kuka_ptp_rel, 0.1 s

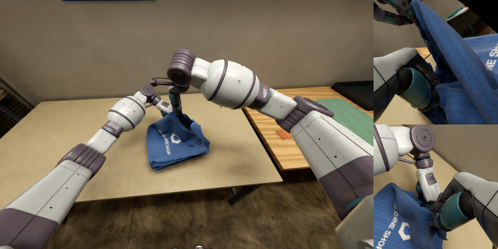R joints 88 31 -67 113 53 -98 64, 648 3 255, -20 -2 -98, 97 12 -21, 0, tips 21 44 154, 30 63 155, 4 64 155. L joints 69 21 -45 67 102 -91 -83, 714 15 89, -15 -31 -94, 40 85 -35, 15, tips 22 -40 153, 30 -76 155, 6 -76 154. Torso joints 505. Base. Head -5 48. Camera 177 -7 673, 67 -6 -74, -9 -100 0

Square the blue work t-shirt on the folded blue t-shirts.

L: PTP_REL {A1 0.26, A2 0.02, A3 0.13, A4 0.23, A5 0.09, A6 -0.19, A7 0.44}
L: GRIP(15.9)
L: SET_index({index_x 0.0, index_y 1.0, index_z -0.1})
L: SET_middle({middle_x 0.0, middle_y 1.4, middle_z 0.8})
